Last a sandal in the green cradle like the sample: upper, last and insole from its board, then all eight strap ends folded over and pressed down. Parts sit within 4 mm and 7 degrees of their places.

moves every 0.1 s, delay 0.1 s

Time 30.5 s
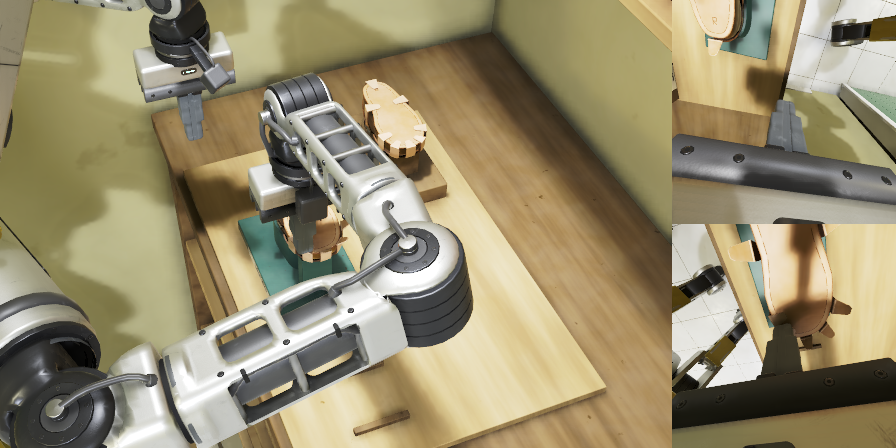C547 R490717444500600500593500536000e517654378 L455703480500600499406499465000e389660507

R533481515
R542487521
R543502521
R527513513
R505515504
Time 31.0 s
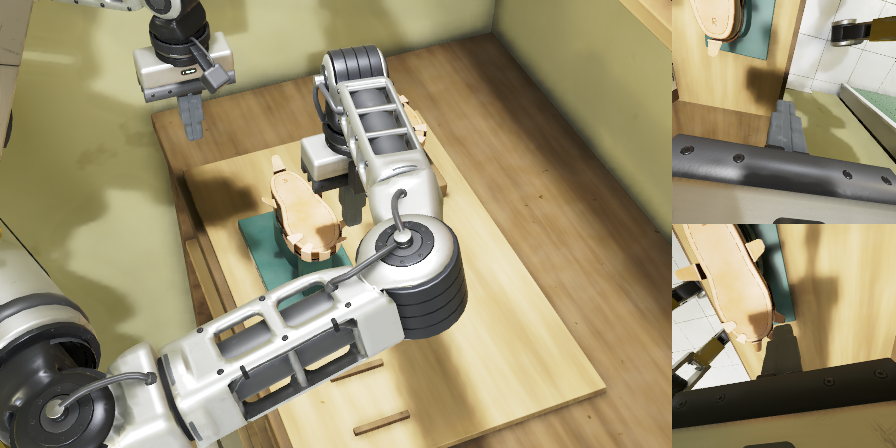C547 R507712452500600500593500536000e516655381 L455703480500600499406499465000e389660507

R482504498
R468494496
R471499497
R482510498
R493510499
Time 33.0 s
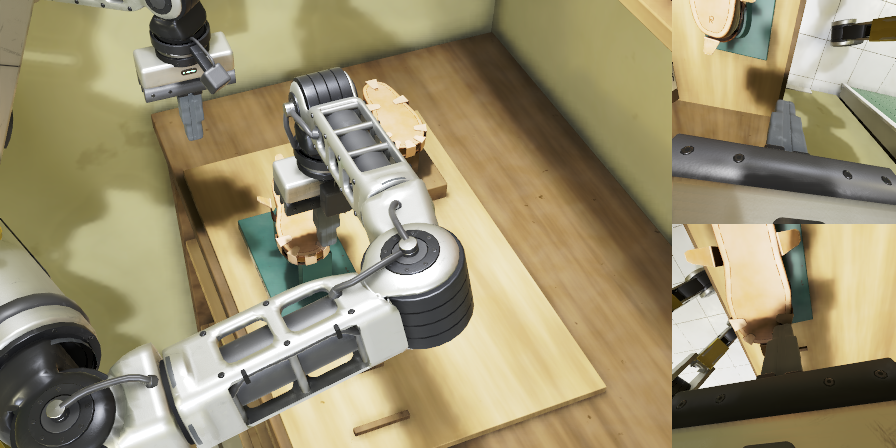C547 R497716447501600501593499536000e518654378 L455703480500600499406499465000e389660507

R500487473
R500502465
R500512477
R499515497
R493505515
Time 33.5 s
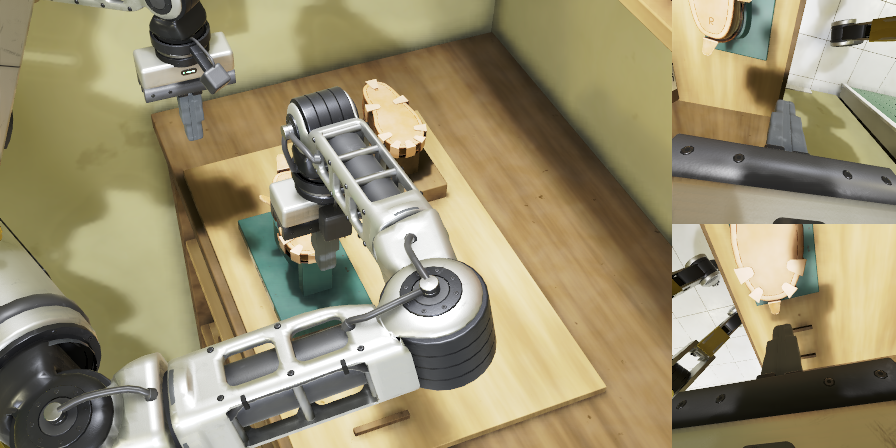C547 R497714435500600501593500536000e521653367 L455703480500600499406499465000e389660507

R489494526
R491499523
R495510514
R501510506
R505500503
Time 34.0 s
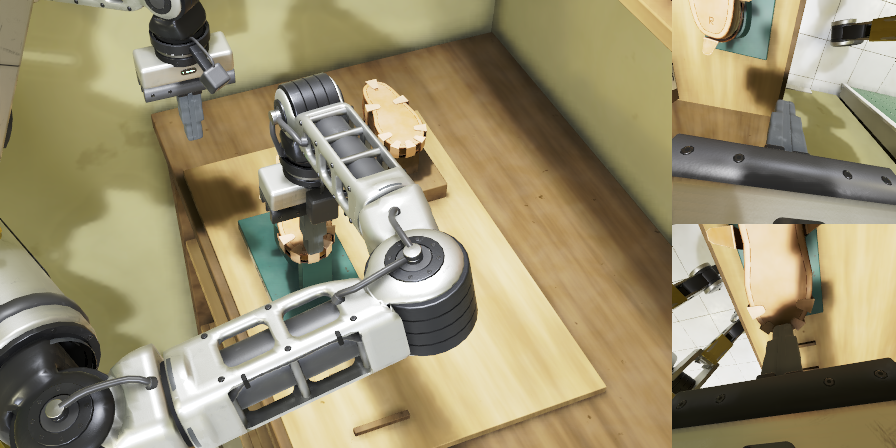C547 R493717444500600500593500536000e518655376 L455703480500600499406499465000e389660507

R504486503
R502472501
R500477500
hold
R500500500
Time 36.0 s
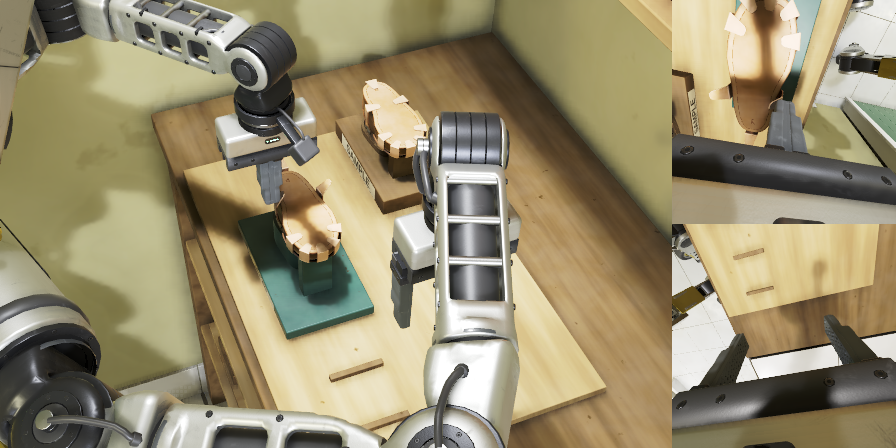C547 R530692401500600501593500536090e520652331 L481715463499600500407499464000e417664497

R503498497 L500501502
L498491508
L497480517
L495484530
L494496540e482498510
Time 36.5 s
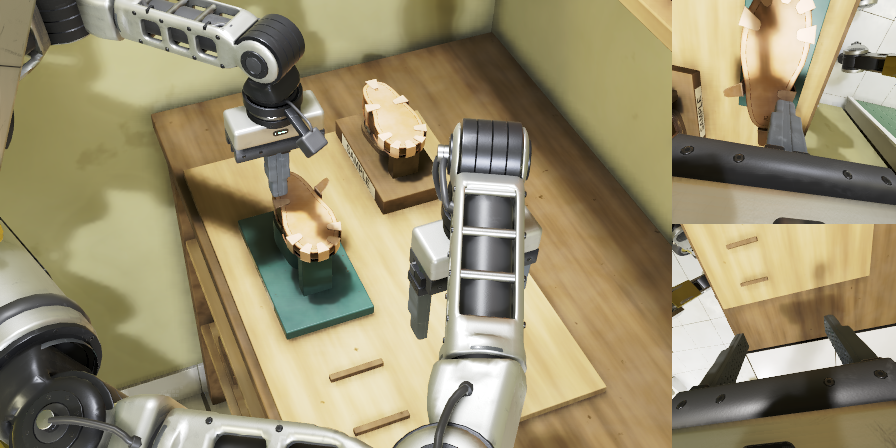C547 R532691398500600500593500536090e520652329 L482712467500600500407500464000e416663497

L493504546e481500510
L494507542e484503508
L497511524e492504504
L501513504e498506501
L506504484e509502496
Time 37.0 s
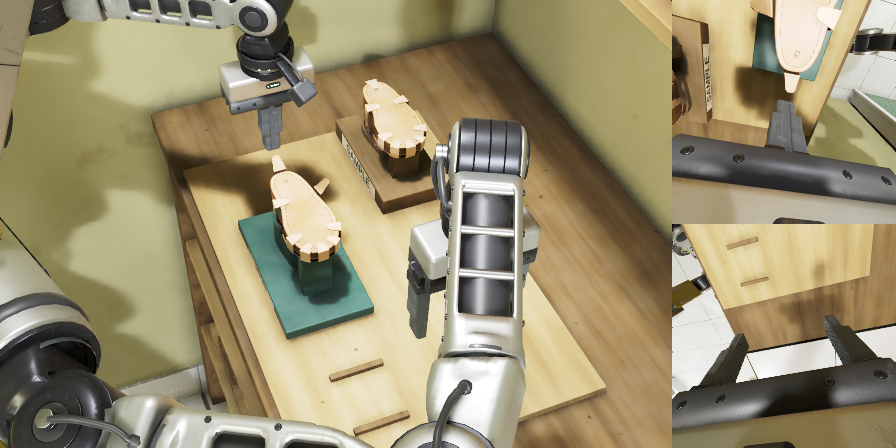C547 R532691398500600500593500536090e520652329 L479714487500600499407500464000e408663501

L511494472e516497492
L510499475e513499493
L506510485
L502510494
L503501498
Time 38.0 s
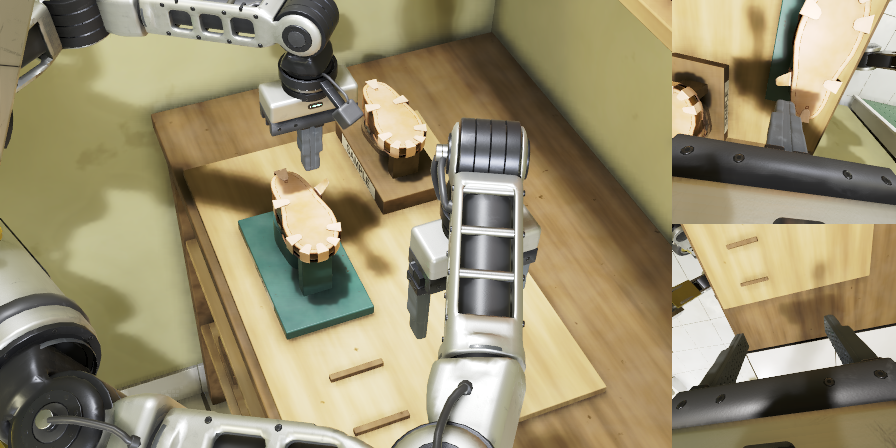C547 R532691398500600500593500536090e520652329 L494711475500600500407500464000e425662491

L506515496
L485505492
L474494487e480494518
L477499487
L484512492
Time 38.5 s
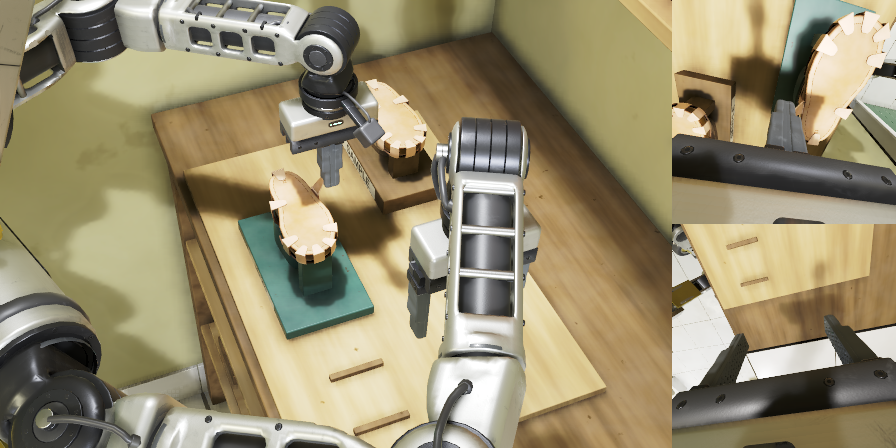C547 R532691398500600500593500536090e520652329 L496714470500600500407500464000e427663489

L494510497
L500500500
L500487500
L500473500
L501477500
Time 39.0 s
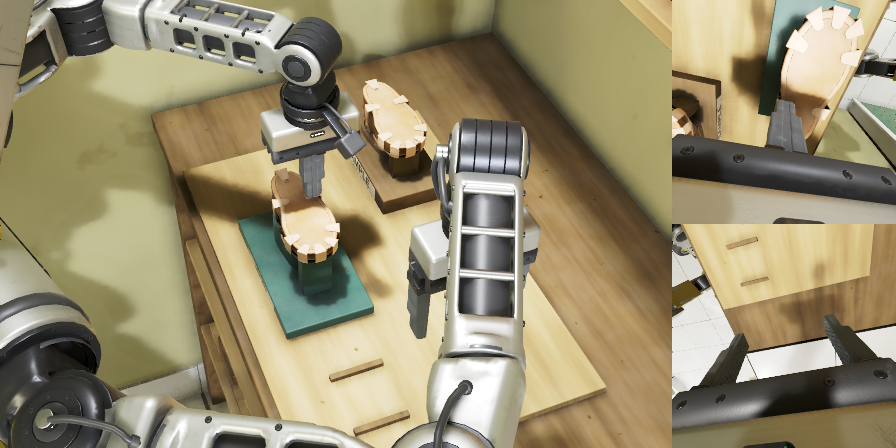C547 R532691398500600500593500536090e520652329 L493715468500600500407500464000e424663491

hold
hold
L500500500
L499497500500500500540
L498485504500500500540
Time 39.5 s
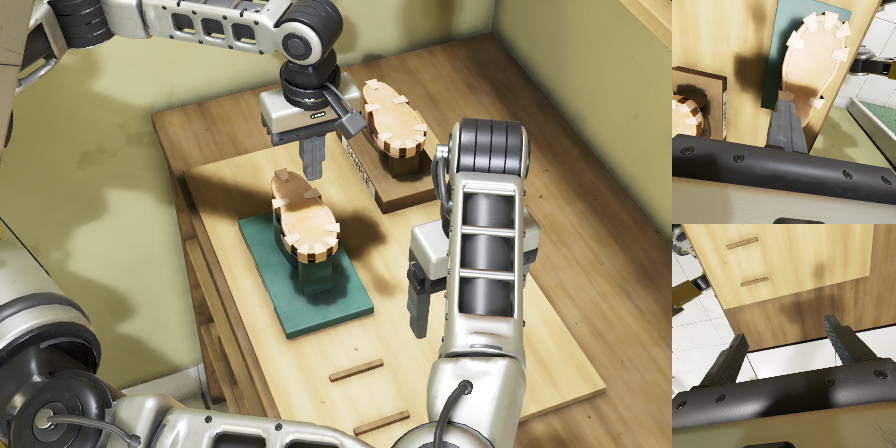C547 R532691398500600500593500536090e520652329 L493709468500600500407500464000e425661491

L495473511500500500540
L488471524500500500540
L482473535500500500532e478486513
L479477540e475487514
L479480539
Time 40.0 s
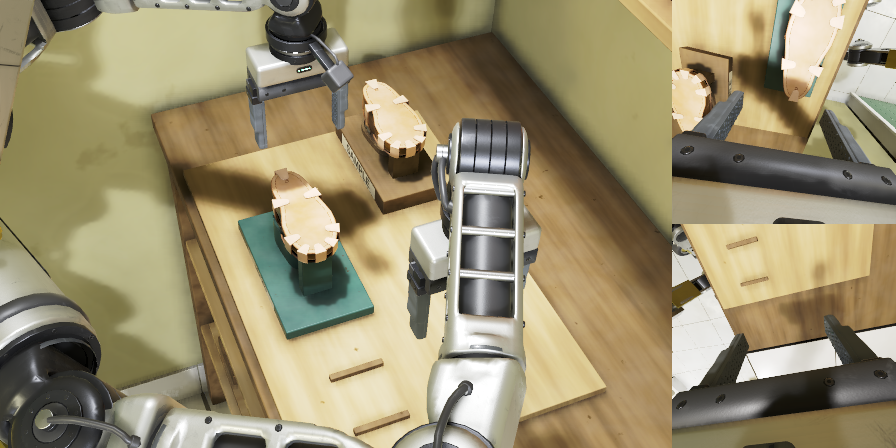C547 R532691398500600500593500536090e520652329 L488697477500600500407500464090e419655494

L483484532
L488489523
L494494512
hold
hold
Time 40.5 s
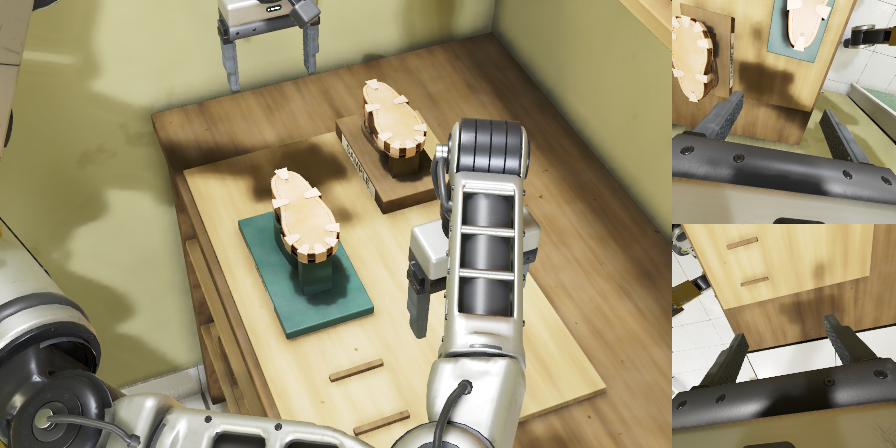C547 R532691398500600500593500536090e520652329 L480689492500600500407500464090e410652499

hold
hold
hold
hold
hold
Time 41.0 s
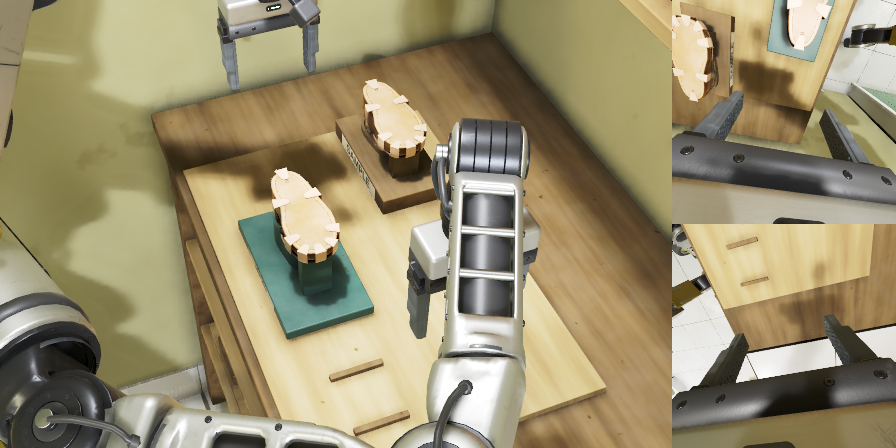C547 R532691398500600500593500536090e520652329 L480689492500600500407500464090e410652499

hold
hold
hold
hold
hold
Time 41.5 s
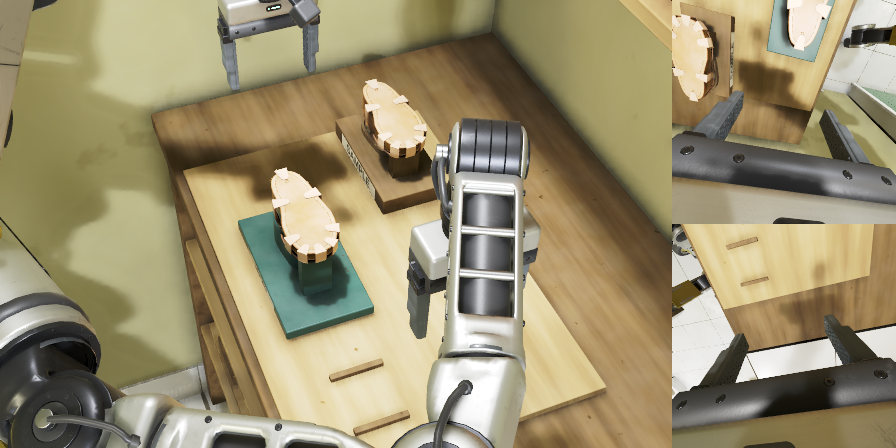C547 R532691398500600500593500536090e520652329 L480689492500600500407500464090e411652499

done
